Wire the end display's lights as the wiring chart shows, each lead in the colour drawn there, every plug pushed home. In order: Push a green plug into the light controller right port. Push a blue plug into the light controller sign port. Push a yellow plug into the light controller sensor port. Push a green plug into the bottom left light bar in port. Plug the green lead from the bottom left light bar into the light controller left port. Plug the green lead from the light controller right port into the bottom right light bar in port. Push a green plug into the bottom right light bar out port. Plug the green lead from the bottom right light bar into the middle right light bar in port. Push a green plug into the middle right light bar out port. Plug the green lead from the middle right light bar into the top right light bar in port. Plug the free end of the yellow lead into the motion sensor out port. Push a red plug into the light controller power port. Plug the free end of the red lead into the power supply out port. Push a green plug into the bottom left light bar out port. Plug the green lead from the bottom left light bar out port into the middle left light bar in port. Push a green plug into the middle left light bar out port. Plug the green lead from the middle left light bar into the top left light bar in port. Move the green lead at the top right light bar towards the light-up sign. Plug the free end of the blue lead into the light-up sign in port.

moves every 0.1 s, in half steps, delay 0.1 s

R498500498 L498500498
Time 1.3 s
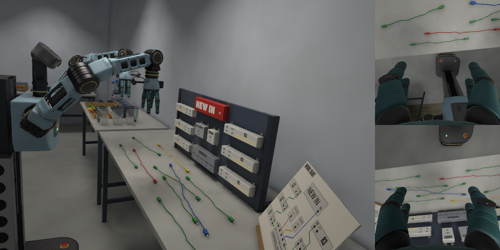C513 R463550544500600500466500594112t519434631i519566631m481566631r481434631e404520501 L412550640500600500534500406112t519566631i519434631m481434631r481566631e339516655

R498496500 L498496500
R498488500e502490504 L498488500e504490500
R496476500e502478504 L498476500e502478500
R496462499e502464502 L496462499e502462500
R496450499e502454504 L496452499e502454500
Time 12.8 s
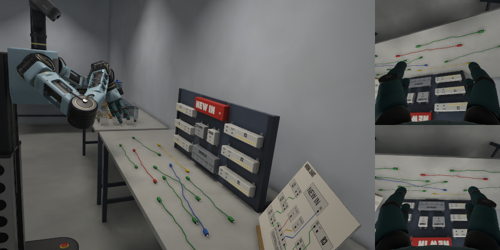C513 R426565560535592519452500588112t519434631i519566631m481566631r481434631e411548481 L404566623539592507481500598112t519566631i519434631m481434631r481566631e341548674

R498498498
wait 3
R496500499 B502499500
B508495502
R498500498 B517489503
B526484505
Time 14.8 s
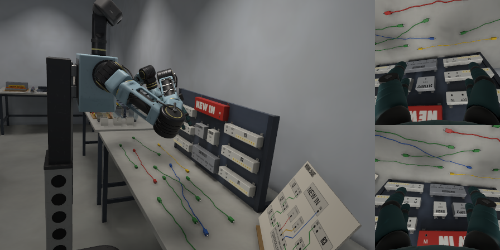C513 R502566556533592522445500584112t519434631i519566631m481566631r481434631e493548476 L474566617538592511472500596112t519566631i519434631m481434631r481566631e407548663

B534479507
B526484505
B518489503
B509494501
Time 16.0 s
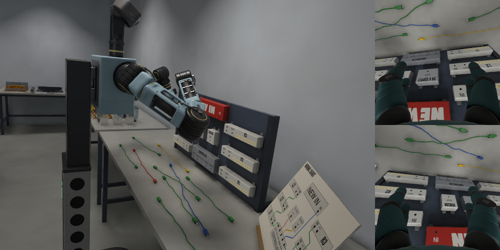C513 R516566556533592523444500583112t519434631i519566631m481566631r481434631e509548476 L487566617538592511471500596112t519566631i519434631m481434631r481566631e420548661

hold
hold
hold
hold
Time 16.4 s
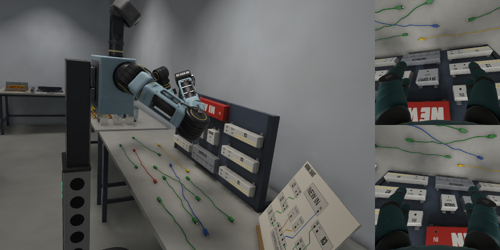C513 R516565556533592522444500583112t519434631i519566631m481566631r481434631e509548476 L487566617539592511471500596112t519566631i519434631m481434631r481566631e420548661

hold
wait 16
R498508500500496500500t500507500i500493500m500493500r500507500 L494506513t500493500i500507500m500507500r500493500e481486512
R498518500500492500500t500512500i500488500m500488500r500512500e501492488 L488516532499502504500t500488500i500512500m500512500r500488500e457472523
R496530502498486502500t500512500e500486480 L473534560497502508500t500488500i500512500m500512500r500488500e422464536
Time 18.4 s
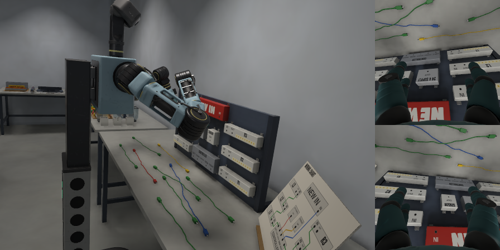C513 R516566556533592523443500582109t519437631i519563631m481563631r481437631e509548475 L487566618538592511471500596109t519563631i519437631m481437631r481563631e417547663

R497540506497482504500t500511500i500489500m500489500r500511500e499488476 L456548582496504513500t500489500i500511500m500511500r500489500
R497550508497476506500t500511500i500489500m500489500r500511500 L435558595496506515500t500489500i500511500m500511500r500489500
R497556508495470507500t500511496i500489498m500489498r500511498 L417562599496508519500t500489496i500511498m500511498r500489498
R497558508495466507500t500511490i500489493m500489493r500511493 L403562593495508521500t500489490i500511493m500511493r500489493
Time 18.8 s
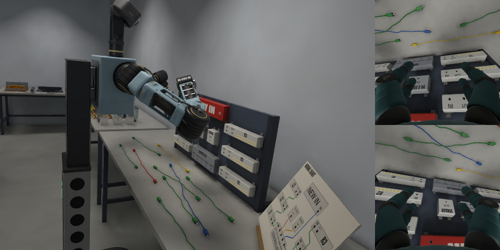C513 R516573558528593524434500575081t519452631i519549632m481549631r481450631e508547472 L479574631532594508474501596081t519548631i519451631m481451631r481549631e397538669

R497558506493464505500t500515484i500488487m500488487r500512487 L392560586495508523500t500485484i500512487m500512487r500488487
R499558506493464505500t500514484i500484483m500484483r500516483 L387558578495508525500t500486484i500516483m500516483r500484483
R499556506493464505500t500512488i500486485m500486485r500514485 L382556575495508525500t500488488i500514485m500513485r500486485
R501554506493464505500t500509492i500490489m500490489r500511489e492518503 L380556571497508525500t500491492i500510489m500510489r500490489
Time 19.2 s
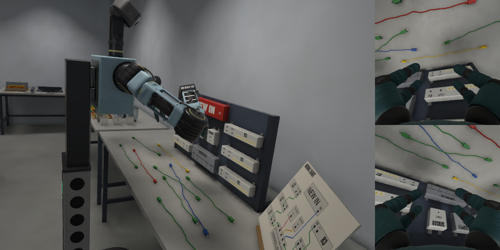C513 R515583559519595525420500560047t519470615i519533619m481533619r481467619e507548471 L462585646520598504479501598047t519530615i519467619m481467619r481533619e377519668

R501552506493462505500t500508496i500492493m500492493r500508493e493518507 L380556569497508523500t500492496i500508493m500508493r500492493
R501552506493462505500t500502498i500492496m500492496r500508496 L379558567496508521500t500498498i500508496m500508496r500492496
R501550506490462503500t500503499i500498498m500498498r500502498 L385558565498506518500t500497499i500502498m500503498r500498498
R503550506490462503500t500502500i500498499m500498499r500503499 L402554556500504514500t500497500i500502499m500502499r500498499
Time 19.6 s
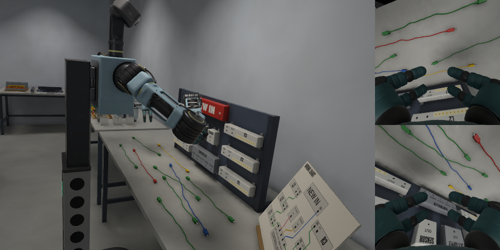C513 R515594561510597524408500538029t519477609i519523610m481523610r481478610e506551472 L439596659507600500484501599029t519523609i519478610m481477610r481522610e370502663

R503550508490462503500t500502499i500497498m500497498r500503498 L425542545t500498499i500502498m500502498r500498498
R503550508490462503500t500505497i500492496m500492496r500508496 L455526526t500495497i500508496m500508496r500492496
R503550506490464501500t500502498i500496498m500496498r500503498 L477512511500500502500t500498498i500504498m500504498r500496498
R501550506492464501500t500505498i500493497m500493497r500507497 Lt500495498i500507497m500507497r500493497
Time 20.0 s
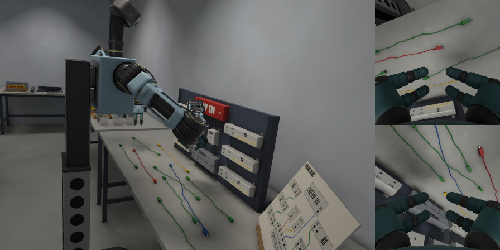C513 R516601562504598520402500520022t519481608i519519607m481519607r481481607e506553476 L430602665503600500485500599022t519519608i519481607m481481607r481519607e369498662

R501550508492462499500t500499502i500502502m500502502r500498502 Lt500502502i500498502m500498502r500502502
R501550508490462499500t500498502 Lt500502502
R503552510490462499500
R503554510490464499500
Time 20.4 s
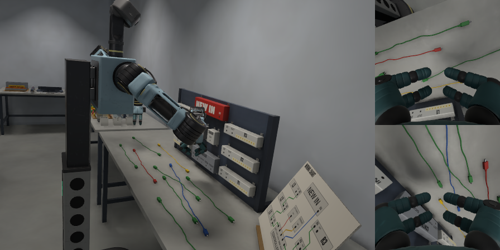C513 R516610564500599514400500498022t519481609i519519608m481519608r481482608e507554480 L429602665503600500485500599022t519519609i519481608m481481608r481519608e369498662

R503554510492464497500
R503556510492464497500
R501558510492464497500
R503560510492466497500
